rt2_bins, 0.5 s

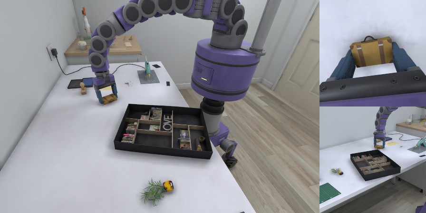R 657 -156 757, -4 12 -99, 98 22 -1, 74. Base. Camera 785 607 1233, -41 -70 -58, -87 49 3

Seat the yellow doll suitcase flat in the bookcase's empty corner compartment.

0 112 146 183 128 127 108 70 128 128 128
